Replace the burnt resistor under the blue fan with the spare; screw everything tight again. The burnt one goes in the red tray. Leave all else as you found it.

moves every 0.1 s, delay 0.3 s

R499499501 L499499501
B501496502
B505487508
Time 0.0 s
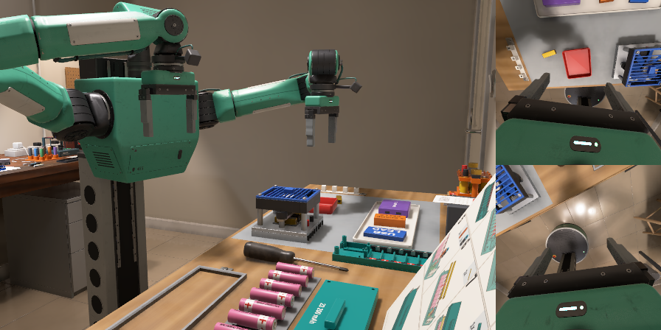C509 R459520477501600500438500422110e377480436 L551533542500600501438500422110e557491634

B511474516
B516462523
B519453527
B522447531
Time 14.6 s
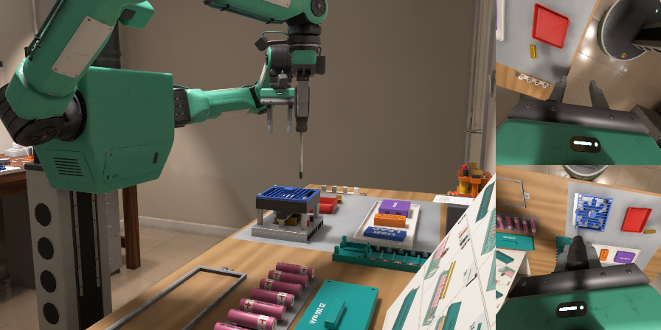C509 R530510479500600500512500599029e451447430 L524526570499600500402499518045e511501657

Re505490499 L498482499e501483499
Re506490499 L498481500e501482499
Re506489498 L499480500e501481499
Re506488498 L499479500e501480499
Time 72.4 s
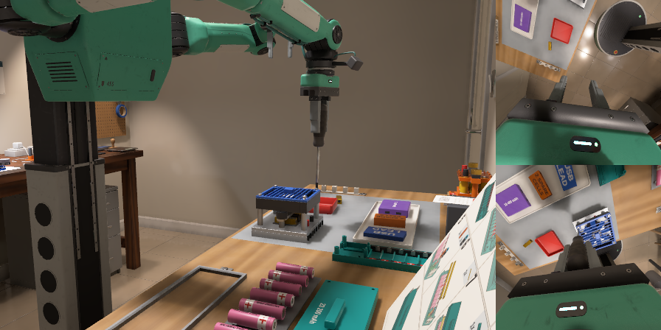C509 R543521500499600499450499414029e478445438 L524472570499600500402499518045e511445657

R499493500501491500500
R499492500501522500500
R498496499500547500500e501494503
R497498499499557500500e501492504
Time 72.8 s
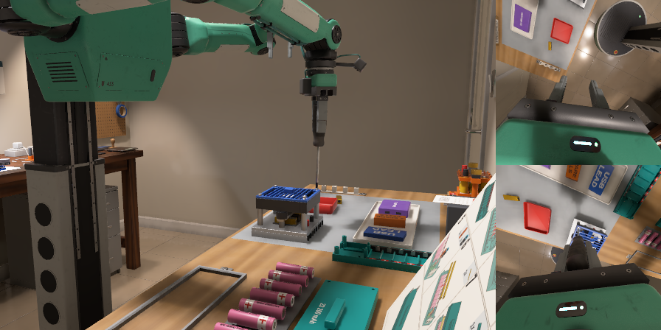C509 R543520500500600500510500400029e477446437 L524472570499600500402499518045e511445657

R498498499499558500500
R498499499500558500500
R498499499500558500500
R498499499500559500500
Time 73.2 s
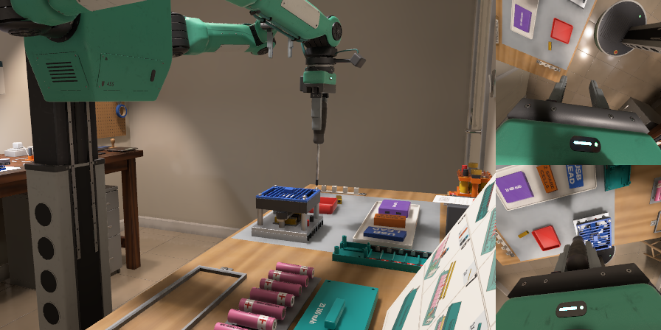C509 R543519500500600499446500416029e477443438 L524472570499600500402500518045e511445657

R498499499500559500500e501494504
R498498500499559501500
R498498500499559501500
R498499500499558500500
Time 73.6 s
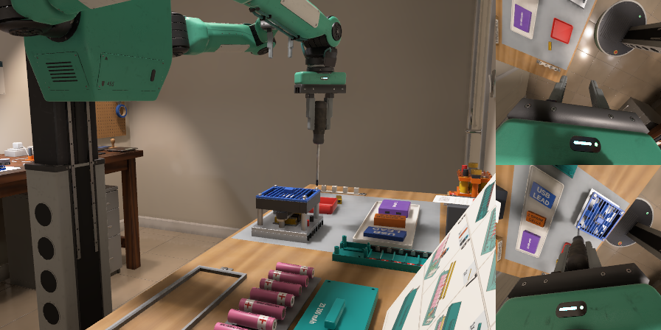C509 R543519500500600500400500499029e477440438 L524472570499600500402499518045e511445657

R497499499500559500500e501491505
R497499499500559500500
R498498500499558500500
R498499501499558500500
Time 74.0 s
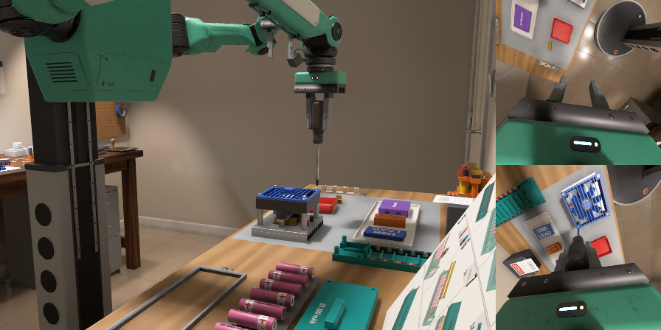C509 R543519500500600500428500570029e477438440 L524472570499600500402499518045e511445657

R499499500499558500500
R499499500499558500500
R499499500499559501500e501490511
R498498500500559500500
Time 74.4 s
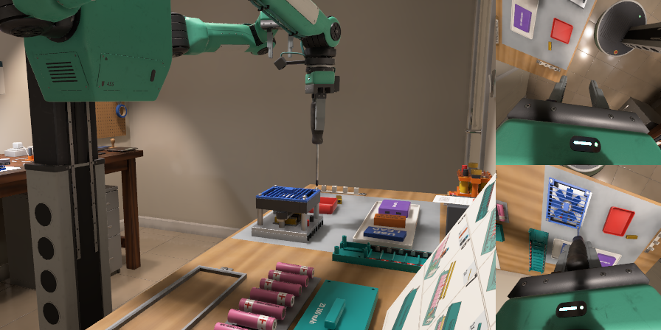C509 R543519500500600500508500600029e477433441 L524472570499600500402499518045e511445657

R499498500500559500500
R498499499499558500500
R499499499499555501500
R499499500500534500500
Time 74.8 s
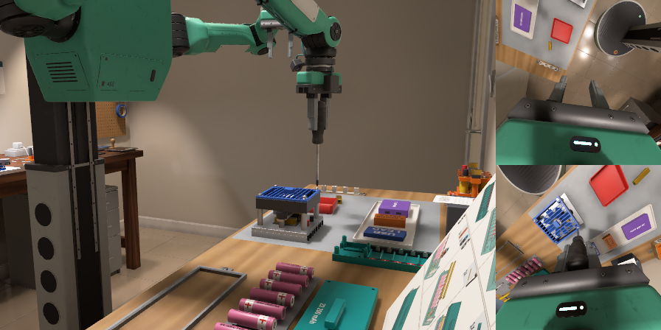C509 R543519501500600500582500557029e477428445 L524472570499600500402499518045e511445657

R498499500500512500500
R498499499
hold
hold
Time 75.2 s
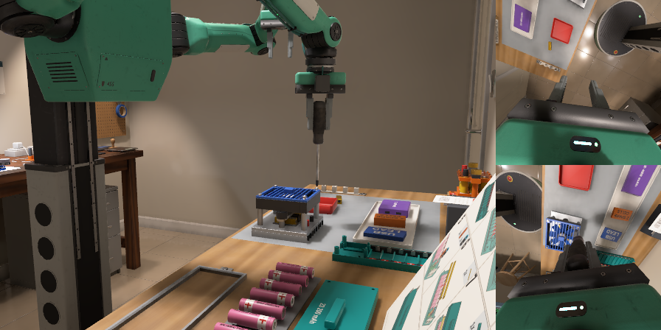C509 R543519501500600500600500497029e477423448 L524472570499600500402499518045e511445657

R498502500
R497505500500496500500
R497505500500476500500
R498502500501454499500
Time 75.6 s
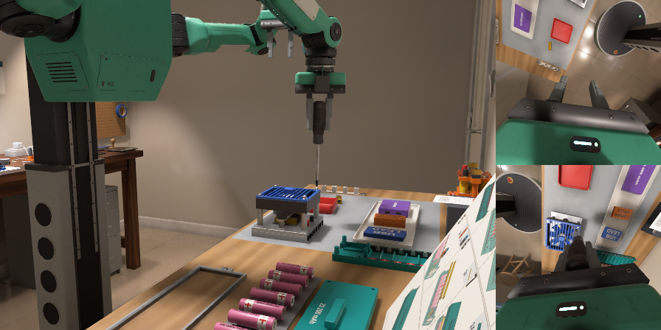C509 R543519501500600500600500497029e477423448 L524472570499600500402499518045e511445657

R498502500501443500500
R498502499502441500500e501516491
R498502499502441500500
R498502500502441499500
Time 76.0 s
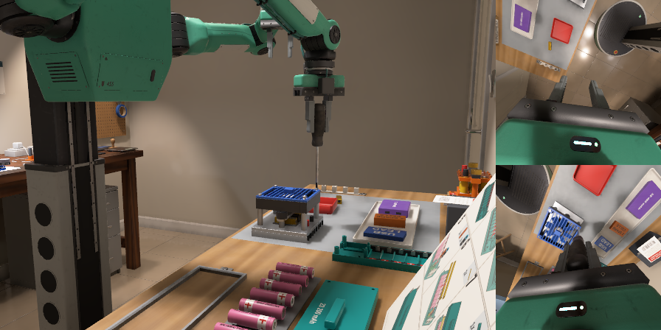C509 R543521501500600499591500542029e477426447 L524472570499600500402500518045e511445657

R498502500501440499500
R499502500502440500500
R499502499502441500500
R499502499502441499500e500513494
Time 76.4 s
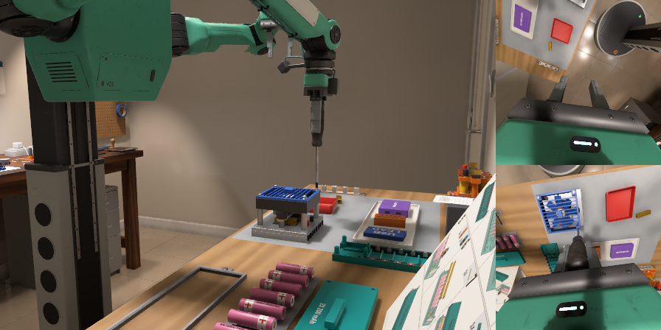C509 R542521501500600499526501597029e478432443 L524472570499600500402499518045e511445657

R499502500502440499500
R499502500502441499500
R499502500502441500500e500510497
R499501500502440500500
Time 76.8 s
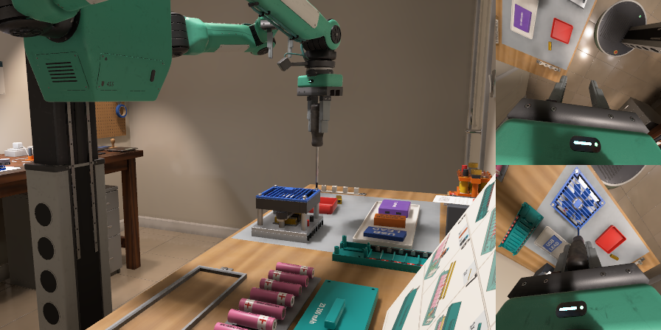C509 R542521500500600499441501581029e478436441 L524472570499600500402499518045e511445657

R499501501502440500500
R499501500502441500500
R499501500502441500500
R499501500502441500500
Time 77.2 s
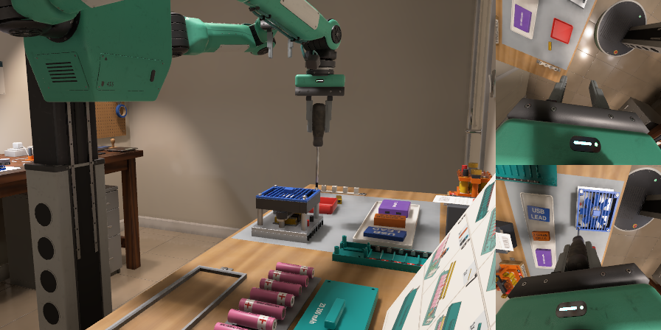C509 R543521500500600499400500506029e478440440 L524472570499600500402499518045e511445657

R498501501502441500500e500508499
R498501501502441499500
R498501501501441499500
R499500501501445500500
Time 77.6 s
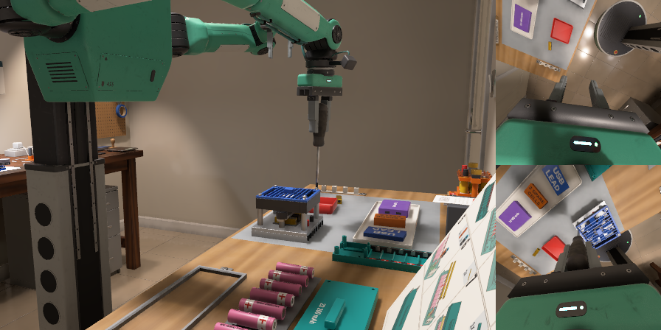C509 R543521500500600499441499419029e478444438 L524472570499600500402499518045e511445657

R499497501501465500500
R498493500501491500500
R498492500501522500500
R498495499500546500500e501494503
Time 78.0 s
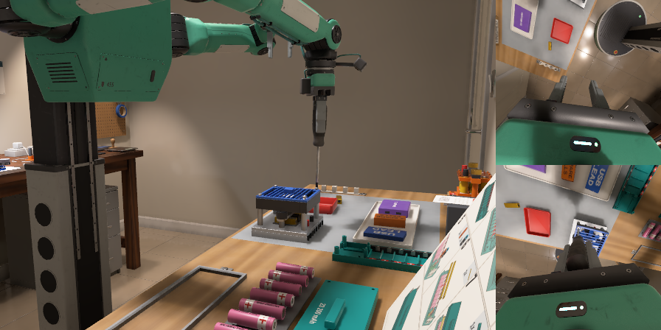C509 R543521500500600499507499400029e477446438 L524472570499600500402499518045e511445657

R498498499500556500500e501494503
R498499499499558500500
R498500499499558501500
R498499499500558500500
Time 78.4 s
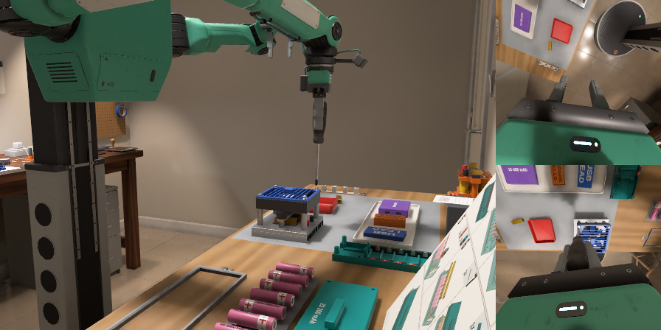C509 R543519501500600500456500410029e477443437 L524472570499600500402500518045e511445657

R498498499500559500500e501492504
R498498499499559500500
R498498500499558500500
R498499500500558500500
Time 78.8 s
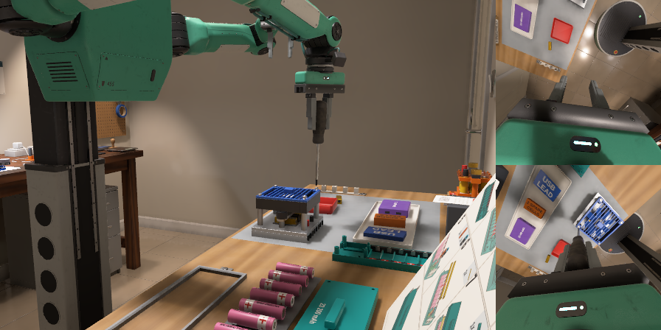C509 R543519500500600500406500467029e477442438 L524472570499600500402499518045e511445657

R498499500500559500500
R498499499499559500500
R497499500499558500500e501491507
R498499500499558500500
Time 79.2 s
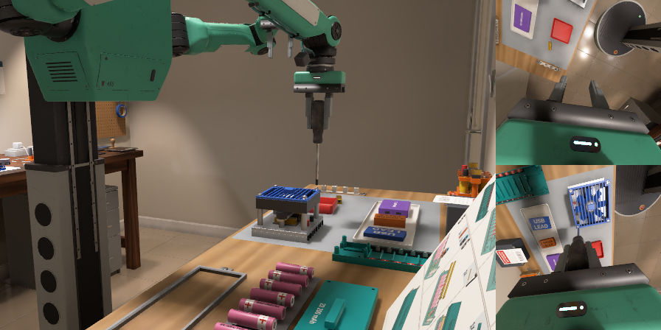C509 R543519500500600500415500552029e477438439 L524472570499600500402499518045e511445657

R498499500500558500500
R498498500500559500500
R498498500500559501500e501489510
R498499500499558501500
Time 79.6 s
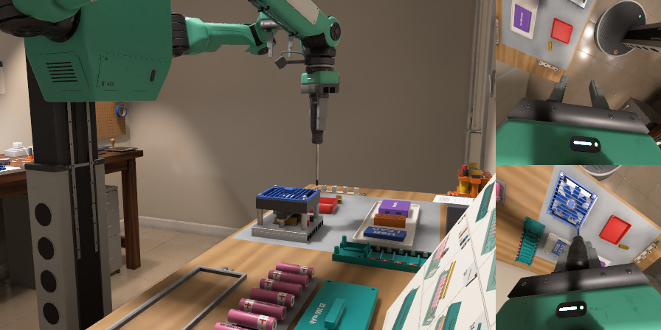C509 R543519501500600500486500599029e477434441 L524472570499600500402499518045e511445657

R499499500499559500500
R499499500499558500500
R499498499499558500500
R499499499499554501500
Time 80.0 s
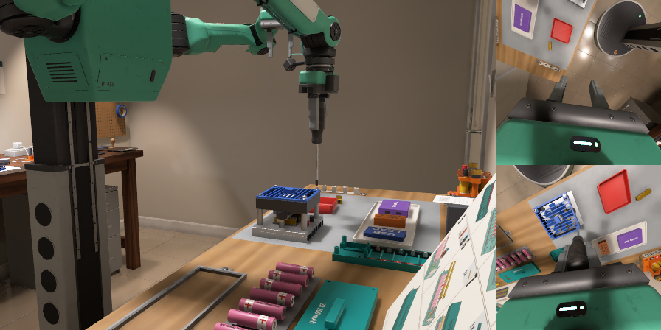C509 R542519501500600500568500573029e477428444 L524472570499600500402499518045e511445657

R499499499500534500500
R498499500500512500500
R498498499500502500500
hold
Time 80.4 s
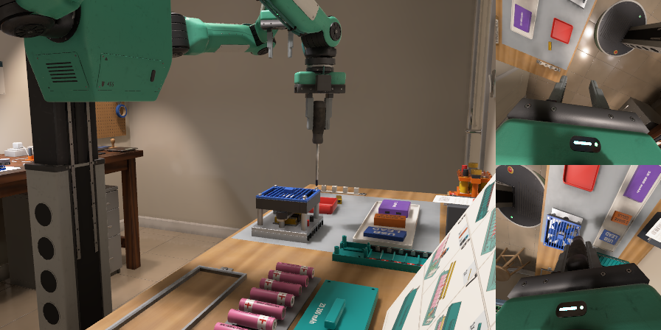C509 R543519501500600500600500501029e477423449 L524472570499600500402499518045e511445657

R499499499
R499502500
R499505500500496500500
R498505500501476499500
R498503500501454499500
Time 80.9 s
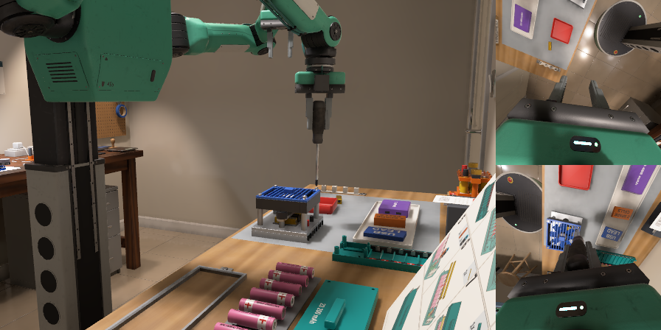C509 R543519501500600500600500497029e477423449 L524472570499600500402499518045e511445657

R498502499501443499500
R498502499501441500500
R499502499502441500500e501515492
R499502499502441499500
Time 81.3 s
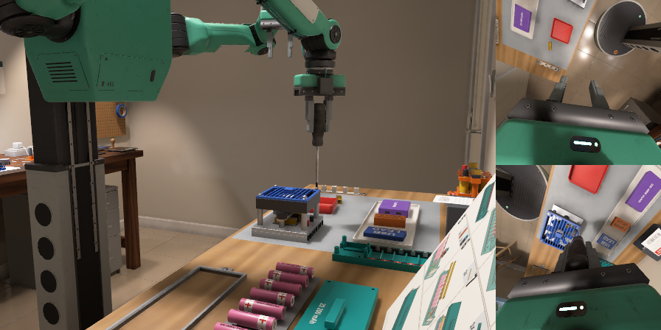C509 R543520501500600499595500531029e477426447 L524472570499600500402500518045e511445657

R498502500501441499500
R498502500501441499500
R499502499502441499500
R499502499502440499500
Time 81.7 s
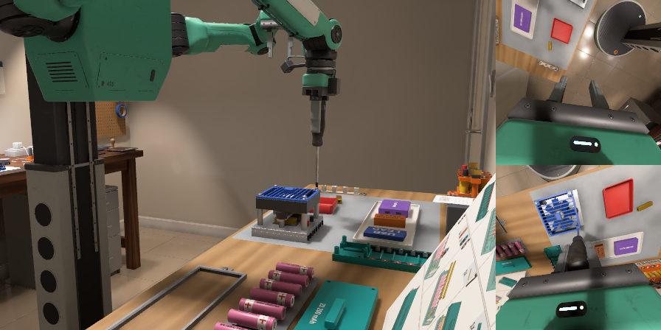C509 R543520501499600499525501597029e478432443 L524472570499600500402499518045e511445657

R499502500502440499500e501513496
R499502500502441499500
R499502500502441499500
R499501500502441499500
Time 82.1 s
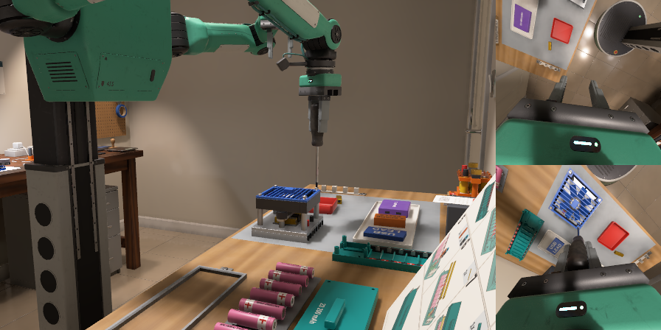C509 R543521500499600499441500581029e478437441 L524472570499600500402499518045e511445657

R500501501502440500500e501509500
R500501501502440500500
R499501501502441499500
R498501501502441499500
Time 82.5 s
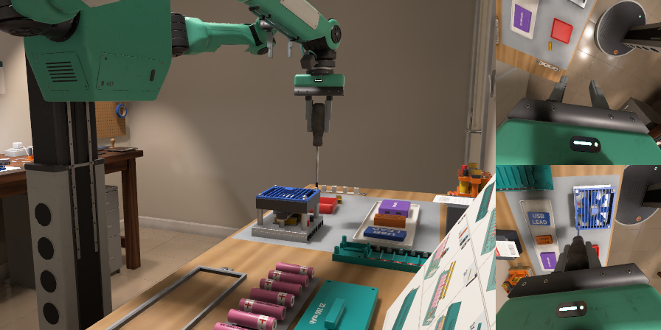C509 R543521500500600499401500517029e478440439 L524472570499600500402499518045e511445657

R499501501502441499500
R499501501502440500500
R499501501502440500500e500509499
R498500501502445499500
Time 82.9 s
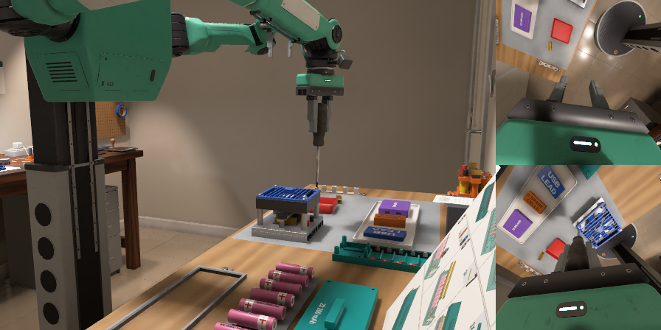C509 R543521500500600499432499427029e478444438 L524472570499600500402499518045e511445657

R498497501501465499500
R498493501501491500500
R499492500501522500500
R498496499500547500500
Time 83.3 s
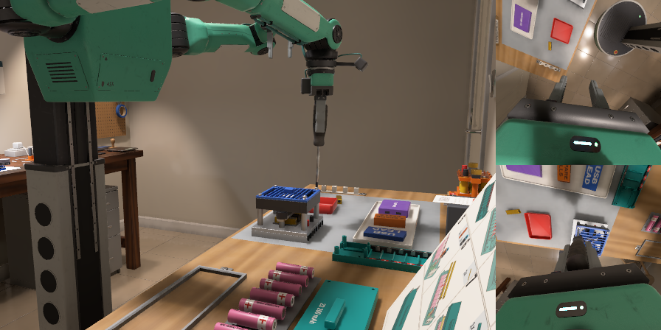C509 R543521500500600499501499400029e477445438 L524472570499600500402499518045e511445657

R498498499499557500500e501494504
R498499499499557500500
R498499499500558500500
R498499499500559500500e501493504
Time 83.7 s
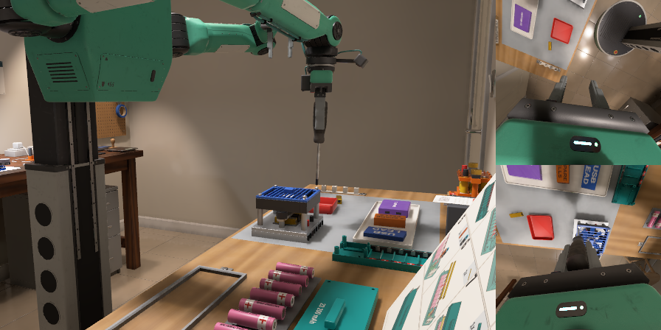C509 R543519501500600500465500406029e477443438 L524472570499600500402499518045e511445657

R498498499500558500500
R498498500500558500500
R497499499499559501500
R498499499499559501500
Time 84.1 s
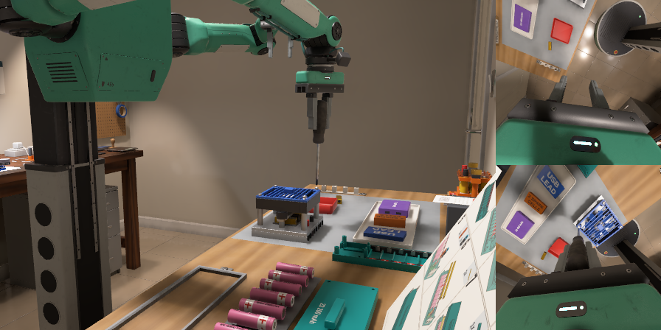C509 R543519500500600500406500467029e477440438 L524472570499600500402499518045e511445657

R498499500499559500500
R498499500499558500500e500490506
R498499500500559500500
R498498499499559500500
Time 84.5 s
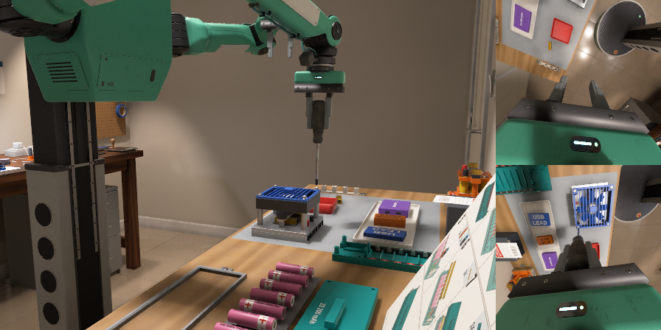C509 R543519500499600500409499542029e477438439 L524472570499600500402499518045e511445657

R498499500499558500500
R498499500499558500500
R498499500500559500500
R498498500500559500500e501489510
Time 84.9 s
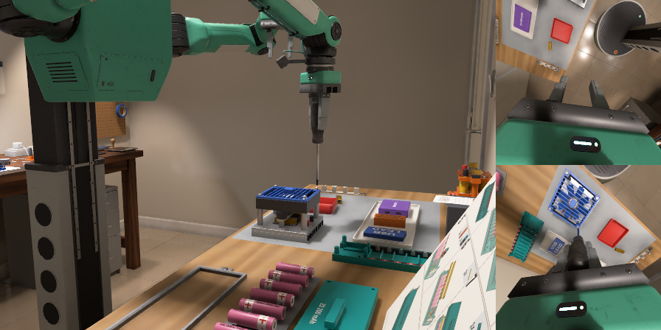C509 R543519500500600500486500599029e477432442 L524472570499600500402499518045e511445657

R499498500499558501500
R499499500499558501500
R499499500499558500500
R499499499499555500500
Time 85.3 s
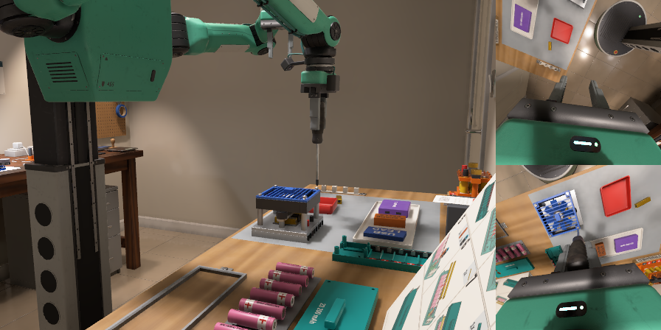C509 R543519501500600500560500580029e477428444 L524472570499600500402499518045e511445657

R499498499500534500500
R498499499500512500500
R498499499
hold
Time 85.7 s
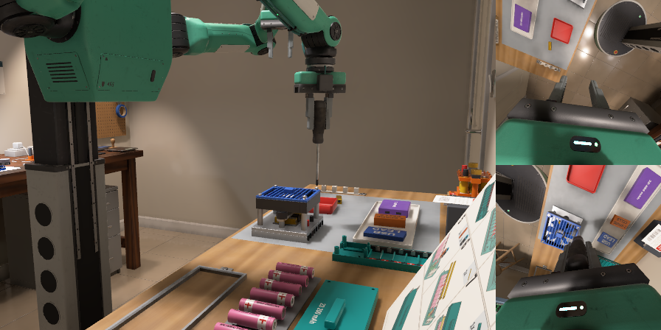C509 R543519501500600500600500507029e477423449 L524472570499600500402499518045e511445657

hold
R498502500
R498505500500496500500
R498504500501476500500
R498502500501454499500
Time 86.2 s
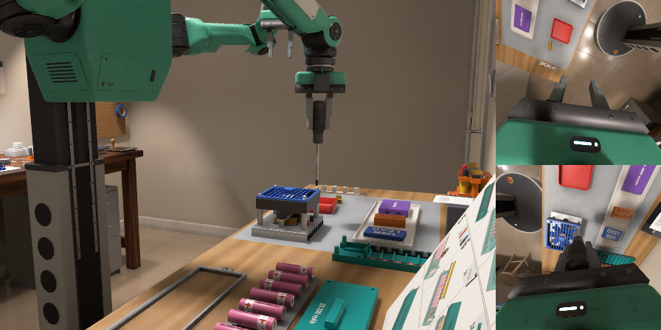C509 R543519501500600500600500497029e477422449 L524472570499600500402499518045e511445657

R498502499501443499500e501515490
R498502499502441499500
R499502499502441500500
R499502500501441500500
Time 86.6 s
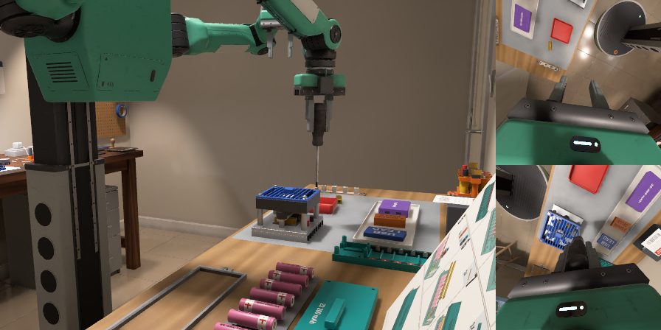C509 R543520501500600499591500541029e477427447 L524472570499600500402500518045e511445657

R498502500501440499500e500513493
R498502499502441499500
R499502499502441499500
R499502500502441499500
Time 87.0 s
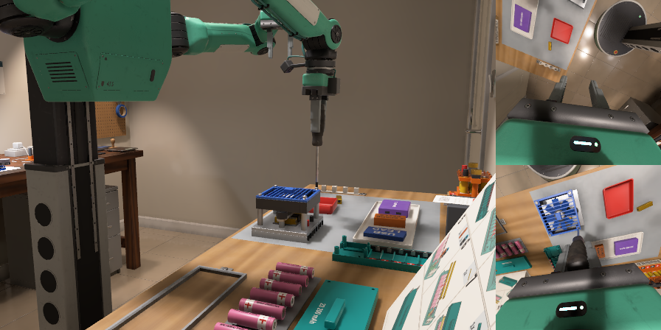C509 R543520501499600499526501597029e478432443 L524472570499600500402499518045e511445657

R499502500502441499500
R499502500502440499500e500510496
R500502500502440500500
R500501500502441500500
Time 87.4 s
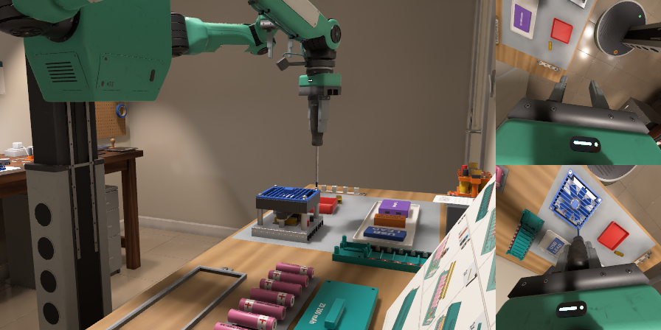C509 R542520500499600499451501587029e478436441 L524472570499600500402499518045e511445657

R499501501502441499500
R499501500502441499500
R499501501502441499500
R499501501502441500500e500510498
